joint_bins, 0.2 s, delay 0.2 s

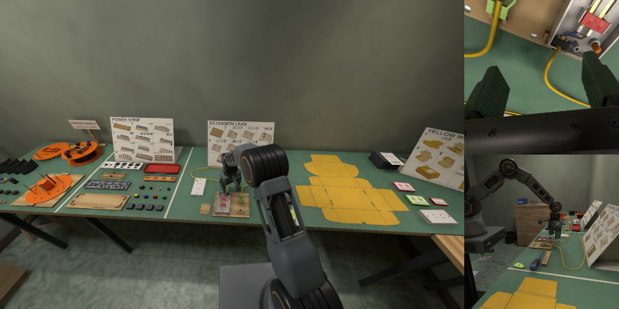R joints -16 45 90 0 46 -12, 550 139 69, -1 -1 -100, -47 88 0, 84. Torso joints 508. Base. Camera 24 162 745, 75 -4 -66, -6 -100 0

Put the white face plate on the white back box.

112 152 83 128 148 182 227 128 128 128 128
